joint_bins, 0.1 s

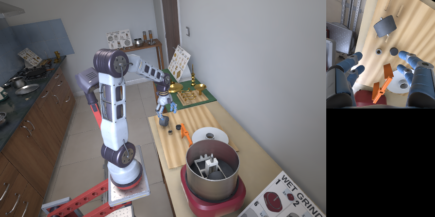R joints -41 9 121 -1 49 20, 604 275 168, 1 -1 -100, 93 37 0, 83, tips 18 -49 146, 18 49 146, -18 49 146, -18 -49 147. Torso joints 402. Base. Camera 419 -671 870, 14 81 -56, 96 -25 -12

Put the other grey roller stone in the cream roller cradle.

121 135 124 127 126 116 168 128 128 128 128 128 128 128 128 128 128 128 128 128 128 128 128
